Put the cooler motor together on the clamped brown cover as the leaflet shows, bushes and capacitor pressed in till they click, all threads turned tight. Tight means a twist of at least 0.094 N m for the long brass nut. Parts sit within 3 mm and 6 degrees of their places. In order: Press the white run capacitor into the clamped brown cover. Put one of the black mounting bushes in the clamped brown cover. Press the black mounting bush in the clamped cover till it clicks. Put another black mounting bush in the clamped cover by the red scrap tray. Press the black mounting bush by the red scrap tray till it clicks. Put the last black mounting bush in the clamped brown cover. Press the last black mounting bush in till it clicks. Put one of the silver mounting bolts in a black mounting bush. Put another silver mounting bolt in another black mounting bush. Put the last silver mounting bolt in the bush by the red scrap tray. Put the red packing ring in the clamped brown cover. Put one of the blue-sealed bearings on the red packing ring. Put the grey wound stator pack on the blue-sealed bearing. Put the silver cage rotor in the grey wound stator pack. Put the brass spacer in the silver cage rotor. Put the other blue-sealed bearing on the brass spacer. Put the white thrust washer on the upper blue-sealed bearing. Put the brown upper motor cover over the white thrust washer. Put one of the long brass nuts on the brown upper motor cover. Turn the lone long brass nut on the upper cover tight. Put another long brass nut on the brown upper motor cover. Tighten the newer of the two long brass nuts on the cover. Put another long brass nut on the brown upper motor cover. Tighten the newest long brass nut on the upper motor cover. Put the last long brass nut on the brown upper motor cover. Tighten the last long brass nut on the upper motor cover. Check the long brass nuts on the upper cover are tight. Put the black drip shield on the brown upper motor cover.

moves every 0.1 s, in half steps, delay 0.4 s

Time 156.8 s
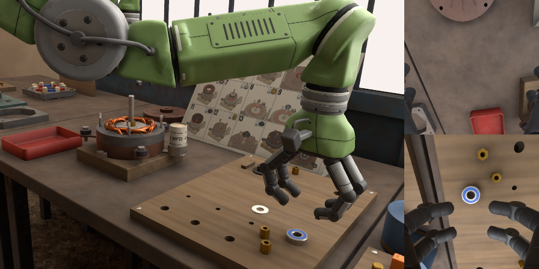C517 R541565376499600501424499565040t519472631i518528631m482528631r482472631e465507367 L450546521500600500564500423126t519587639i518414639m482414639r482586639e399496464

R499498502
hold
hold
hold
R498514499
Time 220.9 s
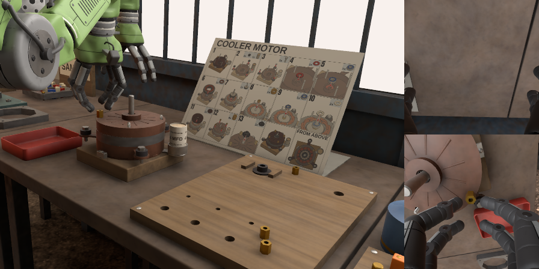C517 R444548453487598512433500426022t518481646i518519647m482519647r482481647e439514375 L448545529500600500421500562126t519586639i518414639m482414639r482587639e401498469

R502512484500390500500
R503516486500398500500
R501512490500436500500
R500504494501476498500
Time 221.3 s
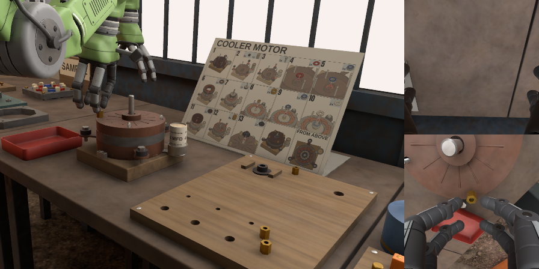C517 R443548450483598498510500400022t518481646i518519647m482519647r482481647e440510379 L448545529500600500421500562126t519586639i518414639m482414639r482587639e401498469

hold
hold
Rt500502501i500497500m500497500r500503500
R501500498t500504501i500495500m500495500r500505500
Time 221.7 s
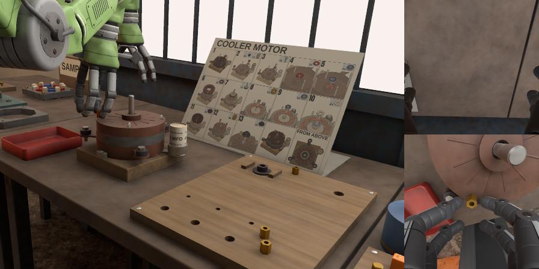C517 R443551448486599490556500417022t518481646i518519647m482519647r482481647e440509381 L448545529500600500421500562126t519586639i518414639m482414639r482587639e401498469

Rt500505500i500495500m500495500r500505500
R499500497t500506500i500495500m500495500r500505500
Rt500506500i500495500m500495500r500505500
Rt500500499i500495500m500495500r500505500
Rt500499499i500499500m500495500r500505500
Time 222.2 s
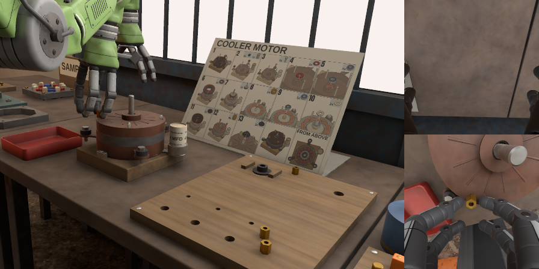C517 R444551448486599490556500417016t518484647i518516647m482515647r482484647e440509381 L448545529500600500421500562126t519586639i518414639m482414639r482587639e401498469

Rm500495500r500506500
Rt500501500i500497499m500497500r500503500
R498500499500508500500t500506498i500490496m500493497r500507497e501494498
R497500503499546502500t500511495i500482492m500487492r500513492
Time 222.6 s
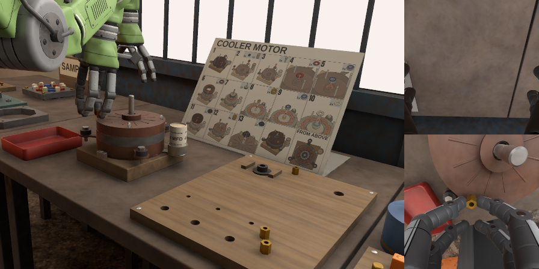C517 R444551448486599491556500417010t519486647i518513648m482510647r482490647e439509381 L448545529500600500421500562126t519586639i518414639m482414639r482587639e401498469

R495498509501588503500t500514493i500478489m500482489r500518489
R496498511502608501500t500513494i500479490m500483491
R500498513500612500500i500479490r500517491
R502498511500610500500
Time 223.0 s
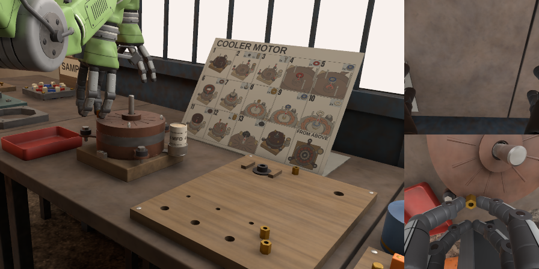C517 R443551448486599491554500416010t518487647i518512647m482507647r482493647e439509380 L448545529500600500421500562126t519586639i518414639m482414639r482587639e401498469

R505498510500610500500
R507498509500610500500
R511498506500612500500
R511498504500612500500
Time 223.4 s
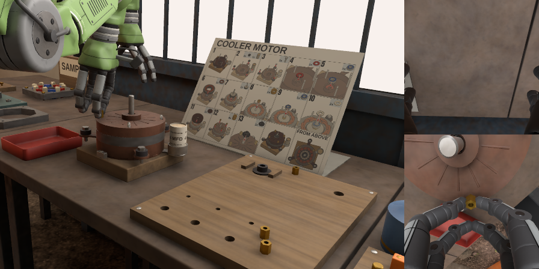C517 R443551451482598503484500401007t518488646i518511647m482505645r482495645e439509376 L448545529500600500421500562126t519586639i518414639m482414639r482587639e401497469

R513498500500612500500
R513498498500610500500
R514498496498610499500
R513498492498612499500
